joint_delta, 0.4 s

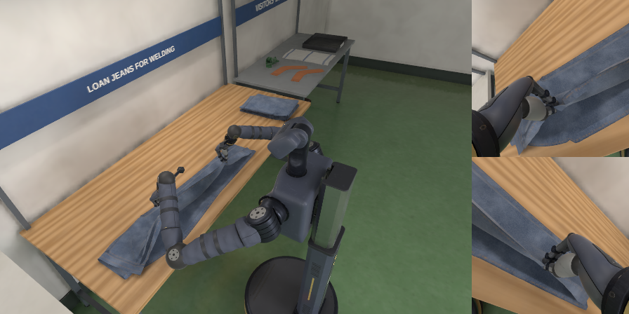R joints 63 45 -56 108 54 -92 51, 547 -204 107, -18 0 -98, 98 0 -18, 0, tips 14 39 125, 24 49 125, 7 50 127, -10 43 56, -22 42 51. L joints 65 44 -49 100 56 -97 42, 571 232 138, -21 0 -98, -98 0 21, 0, tips 12 -39 125, 25 -48 125, 7 -53 126, -10 -43 56, -22 -42 51. Torso joints 622. Base. Camera -240 824 1184, 44 -64 -63, -84 -54 -4

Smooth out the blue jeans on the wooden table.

R495507501513493506505500t507540478i495484492m497479487r500500500l500500500 L492509503519495506508501t507460479i492518490m498520488r500500500l500500500 B500500500
